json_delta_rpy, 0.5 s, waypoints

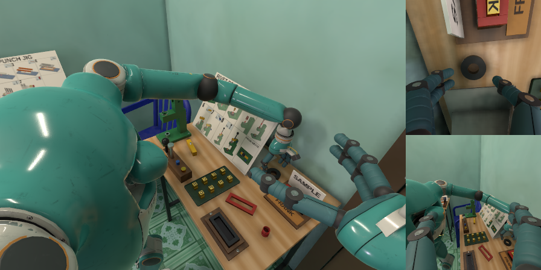R 400 -148 453, -22 97 -7, 97 23 3, 126, tips 0 -75 146, 12 74 147, -12 74 147. L 595 186 48, 1 2 -100, -96 -27 -1, 70, tips 0 44 146, 12 -43 147, -12 -43 147. Base. Camera 225 -330 670, 12 76 -63, 99 -15 0

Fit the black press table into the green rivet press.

{"right": {"position": {"x": 0.1, "y": 0.0, "z": -0.2}}, "left": {"position": {"x": 1.7, "y": -7.7, "z": -17.7}, "rotation": {"roll": -0.3, "pitch": 0.3, "yaw": 0.0}, "thumb": {"thumb_x": 0.0, "thumb_y": 0.3, "thumb_z": 0.0}, "index": {"index_x": 0.0, "index_y": 0.4, "index_z": 0.0}, "middle": {"middle_x": 0.0, "middle_y": 0.4, "middle_z": 0.0}}, "base": {"forward": -0.2, "left": 0.1, "turn_left": 0.0}}
